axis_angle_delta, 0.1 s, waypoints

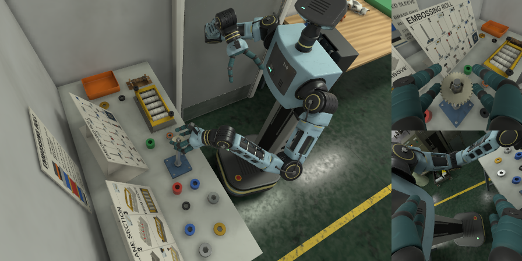R 292 22 1213, -26 73 -63, 91 -3 -41, 112, tips 19 -66 131, 19 66 131, -19 66 131, -19 -66 131. L 605 160 1024, 72 -45 -53, -53 -85 0, 47, tips 19 32 131, 19 -31 131, -19 -34 131, -19 33 131. Base. Camera 719 673 1893, -19 -52 -83, -97 25 7

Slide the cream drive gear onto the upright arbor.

right position: 0.0 0.1 0.0; rotation: -0.14 -0.81 0.56 0.1
left position: 0.0 0.0 -0.1; rotation: 0.61 0.78 0.09 0.1; gripper: 4.8; thumb: 0.0 0.0 0.0; index: 0.0 -0.1 0.0; middle: 0.0 3.4 -1.0; ring: 0.0 -3.2 -1.0
